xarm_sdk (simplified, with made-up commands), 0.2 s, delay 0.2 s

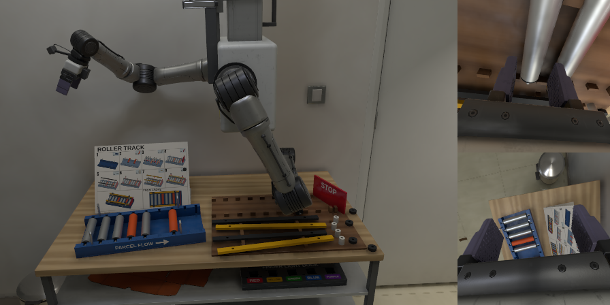R 635 -90 540, 50 0 -87, 0 -100 0, 94. L -163 -78 65, 0 0 -100, -100 -1 0, 43. Base. Camera 95 1270 810, -2 -93 -37, -100 4 -3
right.set_servo_cartesian([635.0, -90.1, 539.6, -179.8, -29.9, -0.2])
right.set_gripper_position(850)
left.set_servo_cartesian([-163.3, -78.2, 65.2, 179.9, 0.2, -89.7])
left.set_gripper_position(393)
base.move(0.0, 0.0, 0.0)

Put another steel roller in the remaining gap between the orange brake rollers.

right.set_servo_cartesian([635.0, -90.1, 539.7, -179.8, -29.9, -0.2])
left.set_servo_cartesian([-163.0, -95.8, 36.2, 179.9, 0.2, -89.7])
base.move(-0.1, 0.0, 0.0)
